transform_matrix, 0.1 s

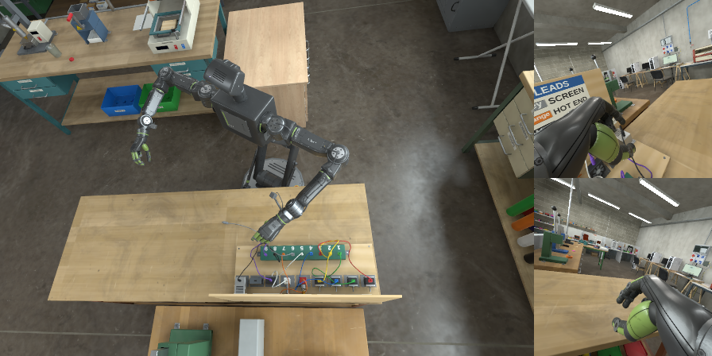R 494 -386 226, 42 45 -79, 88 -1 47, 24, tips 15 27 124, 24 66 125, 6 66 125, -10 41 66, -22 39 59. L 501 384 232, 43 -45 -78, -88 0 -48, 23, tips 15 -21 125, 15 -73 125, 7 -44 74, -10 -40 66, -21 -39 60. Base. Camera 649 766 1492, -29 -36 -89, -55 82 -15
right matrix: -0.205 0.884 0.421 0.494 0.891 -0.008 0.453 -0.386 0.404 0.468 -0.786 0.226; gripper: 0.024; thumb: 0.015 0.027 0.124; index: 0.024 0.066 0.125; middle: 0.006 0.066 0.125; ring: -0.010 0.041 0.066; little: -0.022 0.039 0.059
left matrix: -0.215 -0.877 0.429 0.501 -0.893 -0.002 -0.450 0.384 0.396 -0.480 -0.783 0.232; gripper: 0.023; thumb: 0.015 -0.021 0.125; index: 0.015 -0.073 0.125; middle: 0.007 -0.044 0.074; ring: -0.010 -0.040 0.066; little: -0.021 -0.039 0.060
base: 0.000 0.000 0.000

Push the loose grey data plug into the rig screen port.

right matrix: -0.205 0.884 0.420 0.495 0.892 -0.008 0.452 -0.386 0.403 0.468 -0.787 0.226; thumb: 0.015 0.026 0.124; index: 0.024 0.067 0.125; middle: 0.006 0.067 0.125; little: -0.021 0.040 0.059
left matrix: -0.215 -0.877 0.430 0.501 -0.892 -0.003 -0.451 0.383 0.397 -0.480 -0.782 0.233; thumb: 0.015 -0.020 0.125; middle: 0.006 -0.044 0.073; ring: -0.010 -0.041 0.065; little: -0.021 -0.039 0.059
base: 0.005 -0.014 -0.059
